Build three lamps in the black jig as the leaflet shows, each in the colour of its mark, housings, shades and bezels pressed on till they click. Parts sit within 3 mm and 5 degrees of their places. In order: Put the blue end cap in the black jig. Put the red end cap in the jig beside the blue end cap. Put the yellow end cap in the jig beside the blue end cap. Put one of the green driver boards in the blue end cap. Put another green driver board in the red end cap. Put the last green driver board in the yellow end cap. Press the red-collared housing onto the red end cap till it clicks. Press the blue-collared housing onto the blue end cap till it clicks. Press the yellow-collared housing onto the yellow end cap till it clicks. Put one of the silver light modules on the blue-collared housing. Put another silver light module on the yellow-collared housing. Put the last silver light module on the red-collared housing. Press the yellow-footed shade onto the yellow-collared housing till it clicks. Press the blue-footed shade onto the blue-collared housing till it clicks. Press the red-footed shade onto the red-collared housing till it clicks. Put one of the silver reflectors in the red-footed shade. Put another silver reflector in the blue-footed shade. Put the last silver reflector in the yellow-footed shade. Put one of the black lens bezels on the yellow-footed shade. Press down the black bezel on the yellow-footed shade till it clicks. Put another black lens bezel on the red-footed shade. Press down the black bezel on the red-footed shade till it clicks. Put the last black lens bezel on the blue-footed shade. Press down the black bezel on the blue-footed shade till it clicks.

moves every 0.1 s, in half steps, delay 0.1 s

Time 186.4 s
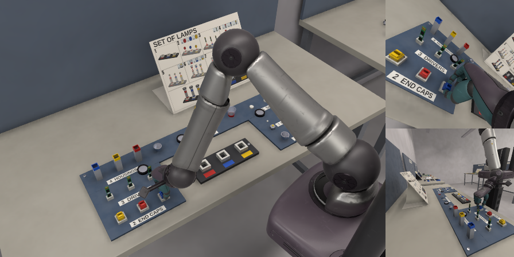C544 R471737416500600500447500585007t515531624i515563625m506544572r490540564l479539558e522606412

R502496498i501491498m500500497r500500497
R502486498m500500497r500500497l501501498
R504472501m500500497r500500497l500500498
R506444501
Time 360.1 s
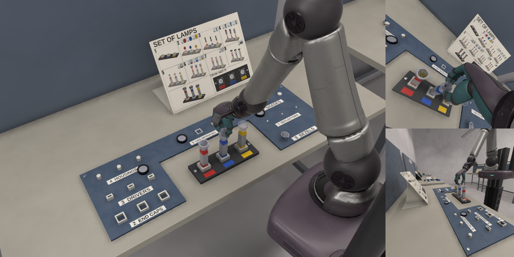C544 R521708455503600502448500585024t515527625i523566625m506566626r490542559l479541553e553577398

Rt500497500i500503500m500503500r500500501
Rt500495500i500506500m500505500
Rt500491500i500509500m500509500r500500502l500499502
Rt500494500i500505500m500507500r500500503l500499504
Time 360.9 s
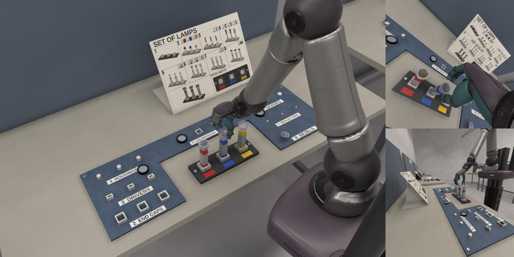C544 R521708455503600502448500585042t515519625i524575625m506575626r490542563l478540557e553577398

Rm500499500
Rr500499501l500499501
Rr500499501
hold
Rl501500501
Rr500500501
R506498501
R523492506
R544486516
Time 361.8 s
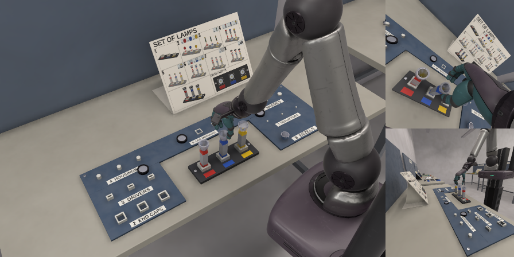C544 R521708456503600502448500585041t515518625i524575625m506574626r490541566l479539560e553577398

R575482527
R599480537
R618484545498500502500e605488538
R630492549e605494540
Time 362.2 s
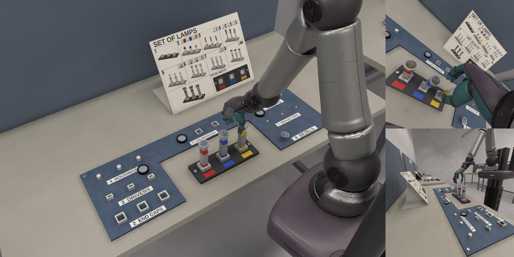C544 R532705460503600502448500585041t515518625i524575625m506574626r490541566l479539560e562575401

R636504550e602502546
R635514552500500502500e599512551
R634528549499500504500e593522561
R632542549
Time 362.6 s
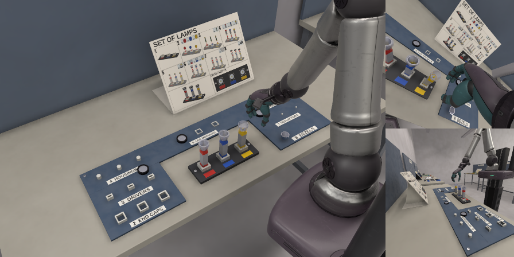C544 R552706468502600501448500585041t515518625i524575625m506574626r490541566l479539560e578575408

R624560544
R613576540498498502500
R594594532
R575606527
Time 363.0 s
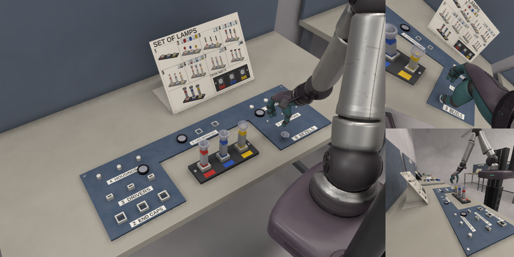C544 R571716475500600500447500585041t515518625i524575625m506574626r490541566l479539560e590581420

R550600517
R529584509
R514554502
R506528499
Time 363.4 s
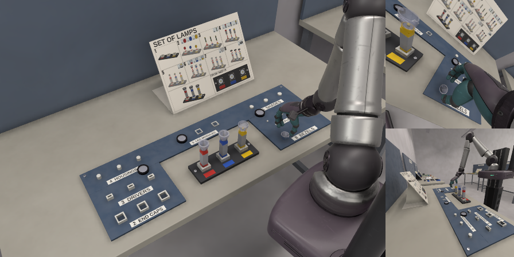C544 R579730478500600499447501585041t515518625i524575625m506574626r490541566l479539560e595593435

hold
hold
R500500498
hold
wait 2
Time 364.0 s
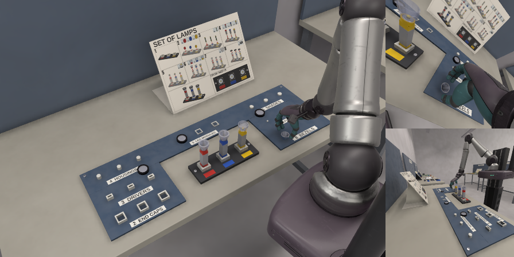C544 R580733478500600500447500585041t515518625i524575625m506574626r490541566l479539560e594596438

R500510500
R500522500t500506500i500495500m500494500
R500524500
Rt500506500m500494500
Rt500505499i500495500m500495499
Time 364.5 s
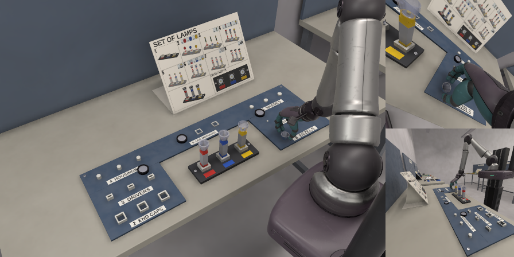C544 R580735478500600500447500585036t515521625i524572625m506572626r490541566l479539560e594598440

Rt500504500
R500500498t500502499i500499500m500498499
Rt500506499i500499499m500497499r500500498l500500498
Rr500500497
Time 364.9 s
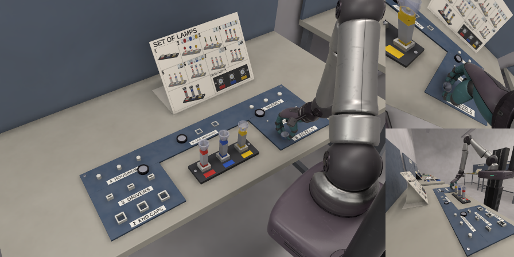C544 R580737479500600500447500585026t515526624i524567625m506566625r490541566l479539560e594599441

Rt500504500i500499500m500498500l500500497
Rr500500497
Rt500503499i500498500m500497499r500500497l500500498
R500496498t500504499i499497500m500496499l500501498
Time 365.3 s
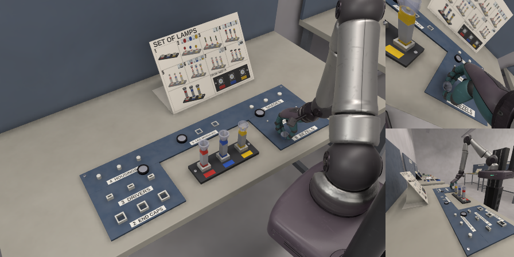C544 R580737479500600500447500585025t515527624i524568625m506566625r490540563l479539557e594599441

R498482498t500505499r500501498l500501498
R497462495
R485434493
R471410489t500506499r499500499l500500499
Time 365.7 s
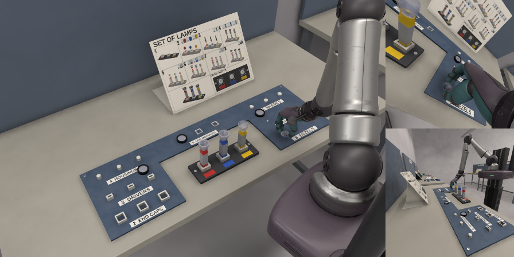C544 R579735479500600500447500585024t515527624i523567626m506565625r490541560l478540555e594597439

R450396481
R433390476
R416396471i500497499r500501499
R404406467502500500500
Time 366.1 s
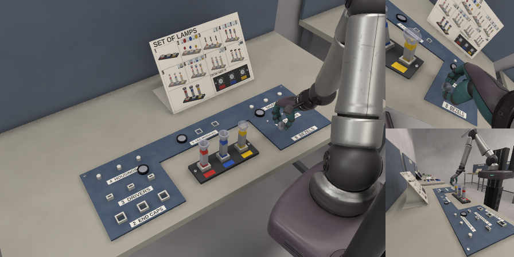C544 R573720477500600500447500585024t515527625i523567626m506565625r490541560l478540554e592585426

R394418466
R387430462
R383444462t500507498l501500499
R385462462
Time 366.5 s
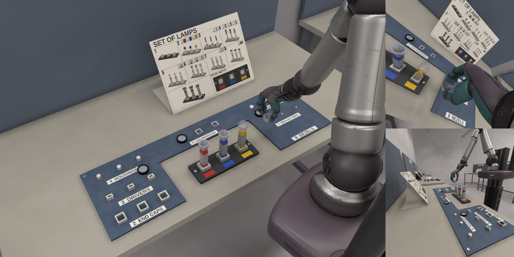C544 R557706472500600501447499585024t515527625i524567625m506565625r490542559l478540554e585576412

R406488468m500496499r500500499
R433510476
R464516486
hold
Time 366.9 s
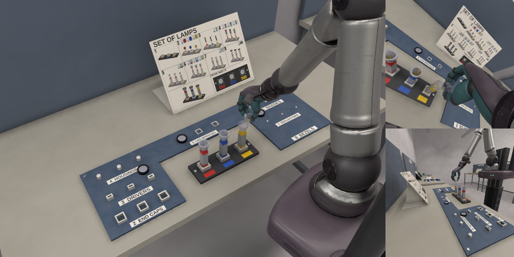C544 R542702467500600501447499585024t515528624i524567625m506565625r490542558l479540553e575574405

R496504497
hold
hold
hold
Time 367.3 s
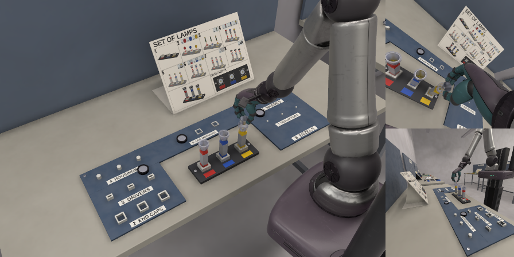C544 R539704466500600501447499585024t515528624i524567625m506565626r490542558l479540553e571575406

R500500498502500502500
R500502500504500503500
R500506498
R500508500
R502510498
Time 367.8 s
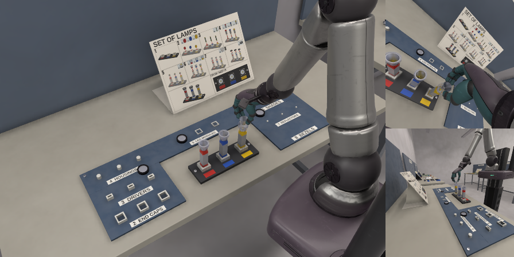C544 R538704466499600502447498585024t515528624i524567625m506565626r490542558l479540553e570575406

R502512498
R502514498
R502514498
R500510498
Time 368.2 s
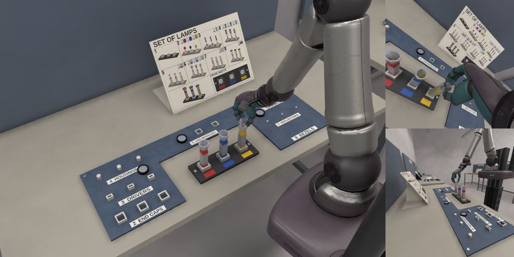C544 R538707466499600502447498585024t515528624i524567625m506565626r490542558l479540553e569576408

hold
R502502498
hold
hold
hold
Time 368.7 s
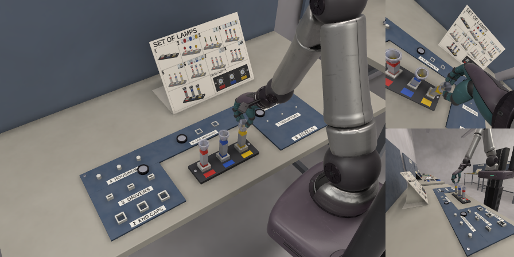C544 R538708466499600502447498585024t515528624i524567625m506565626r490542558l479540553e567577409

Rt500505499i500498500m500497499
Rt500502500i500499500m500499500
Rt500499500i500501500m500501500
Rt500497500i500503500m500503500
Rt500495500i500506500m500505500
